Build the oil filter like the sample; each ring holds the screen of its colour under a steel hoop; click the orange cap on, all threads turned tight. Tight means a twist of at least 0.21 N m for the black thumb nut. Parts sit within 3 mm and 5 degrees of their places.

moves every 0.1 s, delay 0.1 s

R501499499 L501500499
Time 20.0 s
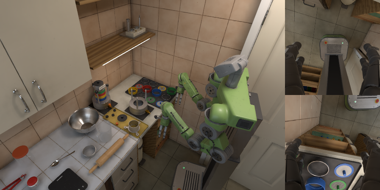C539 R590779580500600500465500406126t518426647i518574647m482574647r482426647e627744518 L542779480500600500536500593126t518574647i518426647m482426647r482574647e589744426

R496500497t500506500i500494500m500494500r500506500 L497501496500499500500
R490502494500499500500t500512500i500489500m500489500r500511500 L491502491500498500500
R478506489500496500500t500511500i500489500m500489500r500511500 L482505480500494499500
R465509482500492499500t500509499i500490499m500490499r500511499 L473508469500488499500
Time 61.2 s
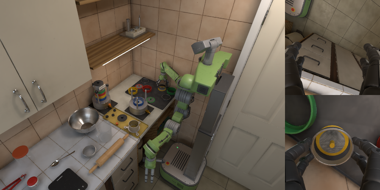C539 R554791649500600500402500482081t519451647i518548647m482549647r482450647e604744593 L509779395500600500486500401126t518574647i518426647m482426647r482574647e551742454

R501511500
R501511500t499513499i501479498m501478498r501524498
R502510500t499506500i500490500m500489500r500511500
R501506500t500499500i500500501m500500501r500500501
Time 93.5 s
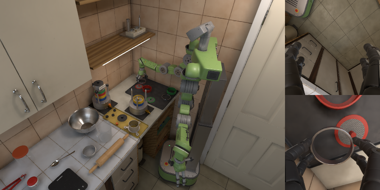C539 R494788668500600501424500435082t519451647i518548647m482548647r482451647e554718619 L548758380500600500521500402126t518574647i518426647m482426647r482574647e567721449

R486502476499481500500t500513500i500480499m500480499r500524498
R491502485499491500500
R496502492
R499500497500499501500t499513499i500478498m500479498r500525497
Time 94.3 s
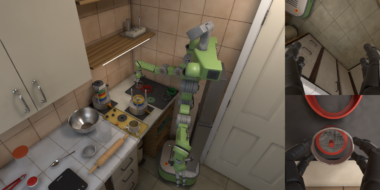C539 R488789659500600500443500418082t519451647i518549647m482548647r482451647e552718616 L548758380500600500521500402126t518574647i518426647m482426647r482574647e567721449

R500510503
R501510502
R502511500
R501510500t500509500i500485499m500485499r500517499
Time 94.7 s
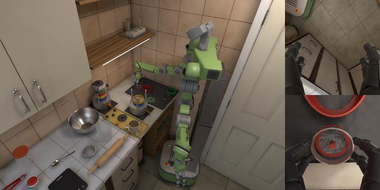C539 R488794660500600500443500418082t519451647i518549647m482548647r482451647e551719617 L548758380500600500521500402126t518574647i518426647m482426647r482574647e567721449

R501508500t500503500i500495500m500495500r500506500
R501505500t500499500i500501500m500501500r500499500
Rt500499500i500501500m500501500r500499500
R501500500t500498500i500501500m500501500r500498500
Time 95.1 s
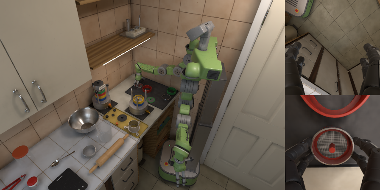C539 R488797660500600500443500418085t519449647i518550647m482550647r482449647e550719617 L548758380500600500521500402126t518574647i518426647m482426647r482574647e567721449

Rt500498500i500502500m500502500r500498500
Rt500495500i500505500m500505500r500495500
hold
Rt499498500i500503500m500503500r500498500
R501498500
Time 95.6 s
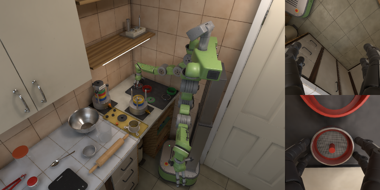C539 R488797660500600500443500418095t519444647i518555647m482555647r482445647e550719617 L548758380500600500521500402126t518574647i518426647m482426647r482574647e567721449

R501497500
R501496500
R502495500
R502493500
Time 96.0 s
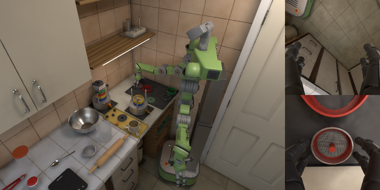C539 R488796660500600500443500418095t518445647i518555647m482555647r482445647e550719617 L548758380500600500521500402126t518574647i518426647m482426647r482574647e567721449

R501491500
R501488500
R501486500t500505500i500498500m500498500r500503500
R501485501t500510500i500492500m500492500r500508500
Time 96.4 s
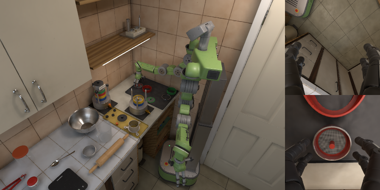C539 R488792660500600500443500418094t518446647i518555647m482555647r482445647e551719616 L548758380500600500521500402126t518574647i518426647m482426647r482574647e567721449

R500484501501500501500t500513500i500489500m500489500r500512500
R499485502502500503500t500509500i500488500m500488500r500512500
R499488502503500505500i500488500m500488500r500512500
R499491502504500506500t500502500i500488500m500488500r500512500
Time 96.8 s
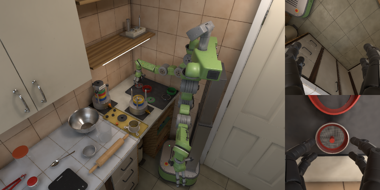C539 R487786661496600503443500418068t518458647i518542647m482542647r482459647e553719615 L548758380500600500521500402126t518574647i518426647m482426647r482574647e567721449

R499493502504500506500t500503500i500488500m500488500r500512500
R498495502504500506500t500507500i500488500m500488500r500512500
R499497502504500506500t500511500i500488500m500488500r500512500
R499499502503500505500t500512500i500488500m500488500r500512500
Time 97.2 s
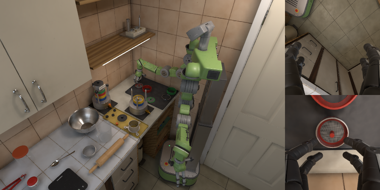C539 R486784662487599509443500418047t518465647i518528647m482528647r482473647e557723612 L548758380500600500521500402126t518574647i518426647m482426647r482574647e567721449

R499501502503500504500t500512500i500494500m500494500r500505500
R499504501502500503500t500509500
R500506500501500503500t500508498i500487496m500487496r500512496
R501505501501500502500t500502500i500498500m500498500r500502500
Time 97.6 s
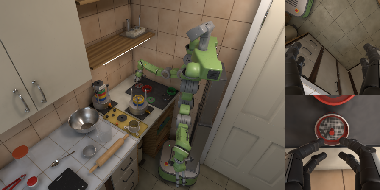C539 R485785662483598512443500418029t518477647i518522647m482521647r482478647e559725611 L548758380500600500521500402126t518574647i518426647m482426647r482574647e567721449

R501504501t500505499i500495499m500495499r500505499
R501503501t500514496i500485494m500485494r500515494
R501503500t500501500i500501500m500501500r500500501
Ri500506502m500506502r500494502
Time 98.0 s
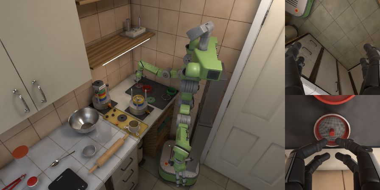C539 R485786662482597513443500418007t518487644i518509643m482509643r482490643e560726611 L548758380500600500521500402126t518574647i518426647m482426647r482574647e567721449

hold
Rm500506502
hold
R501500501
hold
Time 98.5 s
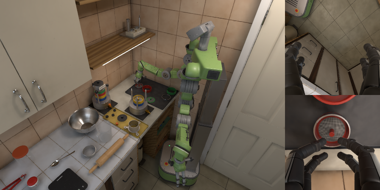C539 R485787662482597513443500418023t518480646i518519647m482519647r482481646e560726611 L548758380500600500521500402126t518574647i518426647m482426647r482574647e567721449

R501501500
R501506500
R501512501
R501516501
R501518501t500502500i500497500m500497500r500502500
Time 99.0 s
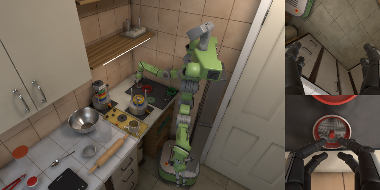C539 R485790662482598513443500418023t518480646i518519647m482519647r482481646e559727611 L548758380500600500521500402126t518574647i518426647m482426647r482574647e567721449

R501514500t500504500i500495500m500495500r500505500
R502508500i500495500m500495500
R502503500t500504500i500495500m500495500r500505500
Rt500504500i500496500m500496500r500505500
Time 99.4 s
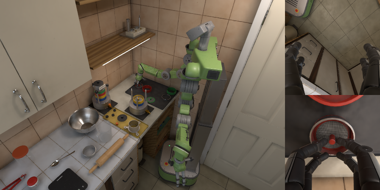C539 R484795662482597513443500418016t518483646i518515647m482515647r482484646e559728611 L548758380500600500521500402126t518574647i518426647m482426647r482574647e567721449

Rt500504500
Rt500504498i500492497m500493497r500507497
Rt500513494i500479490m500480490r500519491
Rt500520489i500468481m500471482r500528483
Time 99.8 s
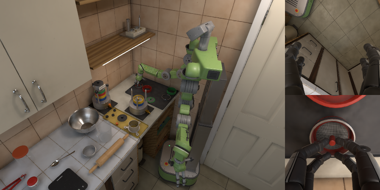C539 R485796662482597513443500418010t518487646i518513647m482509645r482491645e560728611 L548758380500600500521500402126t518574647i518426647m482426647r482574647e567721449

Ri500470483m500476486r500523487
R501494501t500520490i500470483r500523486
R501488501t500521490i500469483m500476486
R504478502t500522489i500468481m500475485r500525485
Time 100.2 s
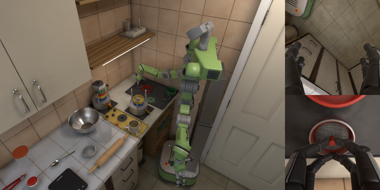C539 R485795662482598513443500418008t518488645i518511646m482505643r482495643e560728611 L548758380500600500521500402126t518574647i518426647m482426647r482574647e567721449

R508471502
R516472500
R524478495t500520490i500469482r500524486
R534486488m500477486r500523486
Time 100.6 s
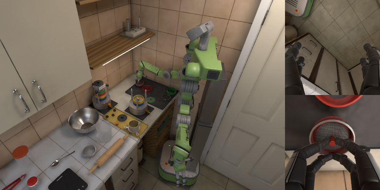C539 R489784663481597513443500418007t518488645i518511646m482505643r482495643e565728609 L548758380500600500521500402126t518574647i518426647m482426647r482574647e567721449

R541492482500501500500i500470483r500523487
R543499478
R541503477
R533506482
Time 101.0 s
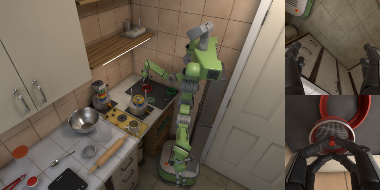C539 R505782655481597513442500418008t518488645i518511646m482505643r482495644e579734599 L548758380500600500521500402126t518574647i518426647m482426647r482574647e567721450

R524506488t500519490m500478487r500522487
R514505494t500519491i500471484
R508503497
hold
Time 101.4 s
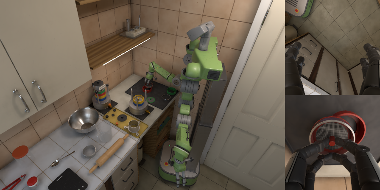C539 R514784650481597513442500418008t518488646i518511646m482505643r482495644e585736595 L548758380500600500521500402126t518574647i518426647m482426647r482574647e567721450

R502501500
hold
Ri500472485m500479488r500521488
R501499499500500499500t500518491
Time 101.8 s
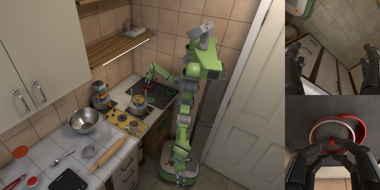C539 R514785650481597513442500418008t518488646i518511646m482505643r482495644e585736594 L548758380500600500521500402126t518574647i518426647m482426647r482574647e567721450

R498500496502500496500
R495501492504500494500i500473485
R492502490505500493500
R490502490504500493500
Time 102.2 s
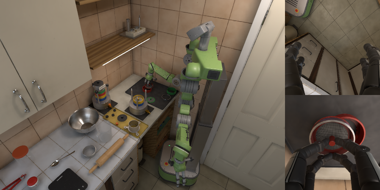C539 R513785648486598516442505418008t518488646i518511646m482505644r482495644e584736594 L548758380500600500521500402126t518574647i518426647m482426647r482574647e567721449

R490503492503500494500
R492504495503500495500
R494504497
R495502497
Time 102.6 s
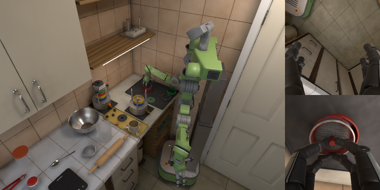C539 R509787645495598521443515419008t518488646i518511646m482505644r482495644e579735594 L548758380500600500521500402126t518574647i518426647m482426647r482574647e567721450

R496501496
R495499496499500501500
R498500498497500504500
R501502501496500507500
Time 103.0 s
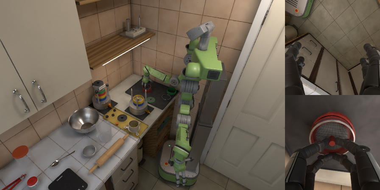C539 R506787643495598521443514419008t518488646i518511646m482505644r482495644e578735594 L548758380500600500521500402126t518574647i518426647m482426647r482574647e567721450

R504505503495500509500
R505505503494500510500
R505504502496500507500
hold
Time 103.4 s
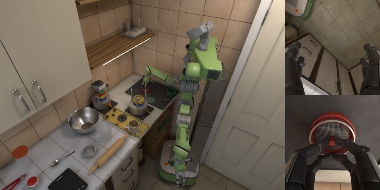C539 R507789644483598514442501418008t518488646i518511646m482505644r482495644e583737594 L548758380500600500521500402126t518574647i518426647m482426647r482574647e567721449

hold
hold
hold
R501499500
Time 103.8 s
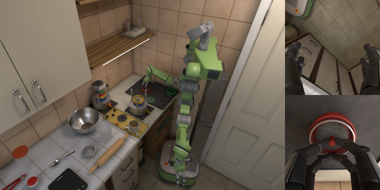C539 R507790644482597513442500418008t518488646i518511646m482505644r482495644e583738594 L548758380500600500521500402126t518574647i518426647m482426647r482574647e567721449

R501500500
hold
hold
R501499500499500500500
hold
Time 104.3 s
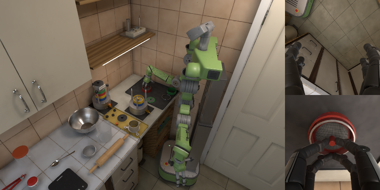C539 R507790643482597513442500418008t518488646i518511646m482505644r482495644e583738594 L548758380500600500521500402126t518574647i518426647m482426647r482574647e567721450

R501500501
R501503501
R502506500
R502508500
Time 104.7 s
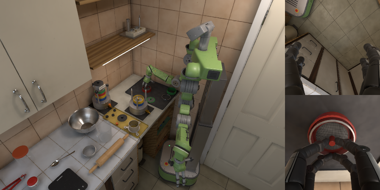C539 R507791644482598513442500418008t518488646i518511646m482505644r482495644e582738594 L548758380500600500521500402126t518574647i518426647m482426647r482574647e567721450

R501507500t500514494i500479490m500484492r500516492
R501505501t500505498i500492497m500494497r500506497
R501503500t500499500i500501500m500501500r500499500
Rt500499500i500501500r500499500
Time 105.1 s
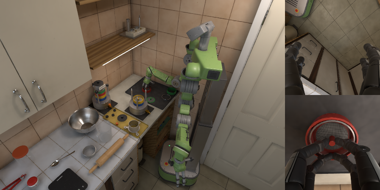C539 R507794643482598513442500418009t518487646i518512646m482505644r482494644e583739594 L548758380500600500521500402126t518574647i518426647m482426647r482574647e567721450

Rt500498500i500502500m500501500r500499500
Rm500501500r500499500
R501500501
R501497501
R501493501i500502500m500505501r500496501
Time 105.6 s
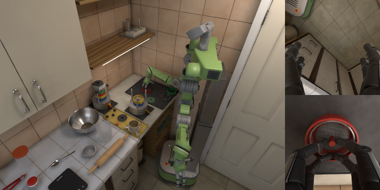C539 R507794643482598513442500418014t518485646i518514647m482507644r482492644e583739594 L548758380500600500521500402126t518574647i518426647m482426647r482574647e567721449

R501486501t500501500
R502481500t500499500i500503500m500507501r500494501
R502478500499500499500t500492500i500508500m500511501r500489501
R503479499498500496500t500486500i500513500m500516501r500484501
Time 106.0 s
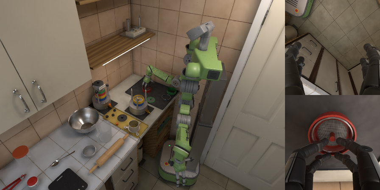C539 R507789643482597513442500418015t518485646i518516647m482512645r482488645e583737594 L548758380500600500521500402126t518574647i518426647m482426647r482574647e567721450

R504485498495500493500t500483500i500517500m500519501r500480501
R505493498493500491500t500482501i500518500m500520501r500480501
R505501498493500490500t500482500i500519500m500520500r500480500
R505506498493500490500t500482500i500519500m500520500r500480500
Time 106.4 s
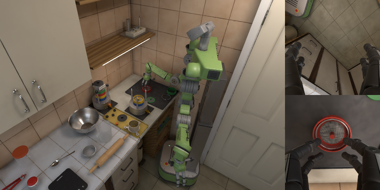C539 R508783642490599507442500418050t518467646i518532647m482532647r482468647e578733597 L548758380500600500521500402126t518574647i518426647m482426647r482574647e567721449

R504509498495500493500t500482500i500519500m500520500r500481500
R503509499t500484500i500517500m500517500r500483500
R502508499
R502504500
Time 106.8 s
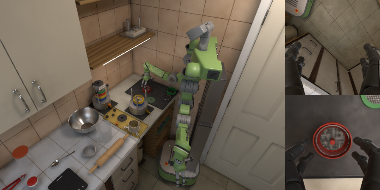C539 R510787641500600500442500418099t518442647i518557647m482557647r482443647e574731599 L548758380500600500521500402126t518574647i518426647m482426647r482574647e567721449

hold
hold
R501501501
hold
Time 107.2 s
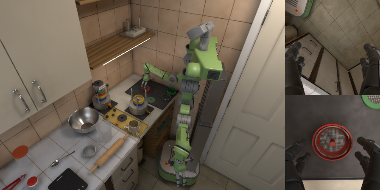C539 R510787641500600500442500418105t518439647i518560647m482560647r482440647e574732599 L548758380500600500521500402126t518574647i518426647m482426647r482574647e567721449

hold
R501505500
R501510500
R501514500
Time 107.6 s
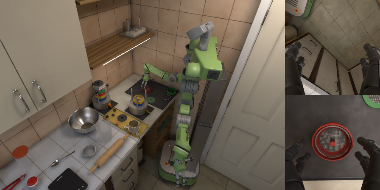C539 R510788641500600500442500418105t518439647i518560647m482560647r482440647e574732599 L548758380500600500521500402126t518574647i518426647m482426647r482574647e567721450

R501515501t500504500i500499500m500498500r500502500
R501512501t500507500i500493500m500496500r500505500
R501507501t500506500i500491500m500496500
R501502501500500500500i500496500m500496500r500505500
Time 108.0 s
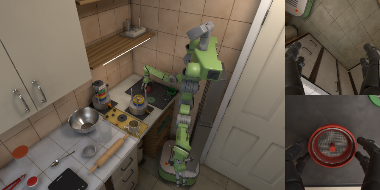C539 R510795641500600500442500418097t518444647i518557647m482558647r482443647e574734599 L548758380500600500521500402126t518574647i518426647m482426647r482574647e567721449

Rt500497500i500502500m500496500r500505500
R502500500m500496500r500501500
Rt500504501i500492501m500493501r500508501
Rt500519500i500472499m500473499r500527499
R501498500t500532498i500455494m500456494r500545494
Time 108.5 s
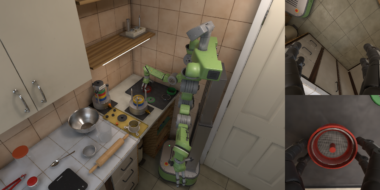C539 R510795641500600500442500418098t518443647i518556647m482555647r482445647e574734599 L548758380500600500521500402126t518574647i518426647m482426647r482574647e567721449

R502493500t500534496i500450490m500450490r500551490
R501486499500499500500
R498476494
R494468485500497500500t500531497i500453492m500453492r500548491
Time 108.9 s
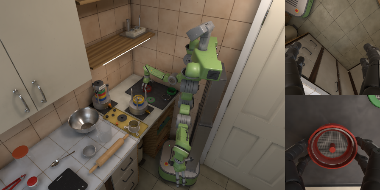C539 R510791641500600500443500418091t519447647i518553647m482553647r482447647e574733599 L548758380500600500521500402126t518574647i518426647m482426647r482574647e567721449

R489465473500494500500t500528497i500457493m500457493r500544493
R486467463499492500500t500525498i500461495m500462495r500540495
R484469457499490500500t499522500i500465497m500466497r500536497
R484473458499490500500t499520500i500468498m500469498r500533498
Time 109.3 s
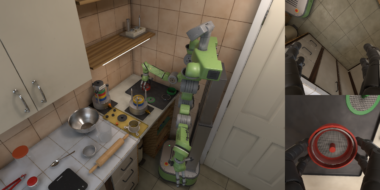C539 R505778628500600500450500413091t519446647i518553647m482553647r482447647e573728595 L548758380500600500521500402126t518574647i518426647m482426647r482574647e567721450

R487479465500492500500t499518500i500470498m500470498r500531498
R491485475500495500500i500471498m500471498r500530498
R495491485499497500500i500470498m500470498r500532498
R498494493t500520499i500468497m500468497r500534497
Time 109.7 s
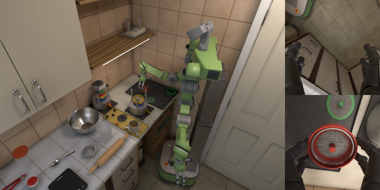C539 R499770615500600501460501409092t518446647i518553647m482553647r482446647e570725592 L548758380500600500521500402126t518574647i518426647m482426647r482574647e567721450

R500498498t500521499i500467497m500467497r500535497
Rt500522499i500466497m500466497r500536496
hold
Ri500465497
